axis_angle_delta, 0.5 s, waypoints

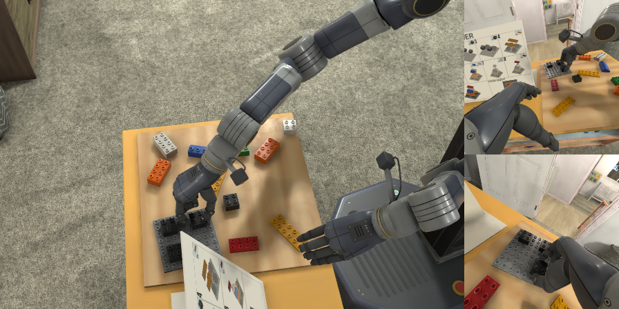R 652 -54 32, 3 26 -96, 99 -11 0, 16, tips 16 25 124, 16 67 125, 7 45 63, -10 42 56, -22 42 51. L 430 120 119, 0 -43 -91, -100 -1 0, 96, tips 15 12 123, 21 -106 124, 4 -106 125, -13 -107 122, -28 -104 102. Base. Camera 799 536 1103, -21 -55 -81, -93 37 0

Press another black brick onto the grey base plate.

right position: -0.4 -0.1 2.6; rotation: -0.01 0.15 -0.99 0.4; gripper: 2.1; thumb: 0.0 -0.5 0.0; index: 0.0 0.5 0.0; middle: 0.0 0.0 0.2; ring: 0.0 0.0 0.1; little: 0.0 0.0 0.0
left position: 0.0 0.0 0.0
base: 0.0 0.0 0.0
